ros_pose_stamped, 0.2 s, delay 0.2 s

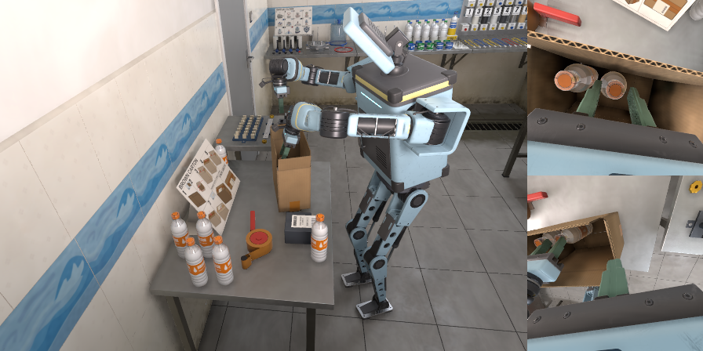R 402 -332 374, 2 17 -98, -9 -98 -17, 0. L 452 -132 242, 34 -4 -94, -14 -99 0, 42. Base. Camera 771 1174 1044, -14 -82 -56, -98 21 -7
right_pose: {position: {x: 0.4021, y: -0.3317, z: 0.3739}, orientation: {x: -0.995, y: 0.048, z: -0.006, w: 0.088}}
right_gripper: {position: 0.0000}
left_pose: {position: {x: 0.4521, y: -0.1321, z: 0.2419}, orientation: {x: 0.983, y: -0.070, z: 0.172, w: 0.010}}
left_gripper: {position: 0.0418}
base: {forward: 0.0000, left: 0.0000, turn_left: 0.000}

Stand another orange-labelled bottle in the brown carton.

right_pose: {position: {x: 0.4016, y: -0.3316, z: 0.3744}, orientation: {x: -0.995, y: 0.048, z: -0.006, w: 0.088}}
right_gripper: {position: 0.0004}
left_pose: {position: {x: 0.4510, y: -0.1128, z: 0.3249}, orientation: {x: 0.987, y: 0.014, z: 0.161, w: 0.022}}
left_gripper: {position: 0.0677}
base: {forward: 0.0000, left: 0.0001, turn_left: 0.000}
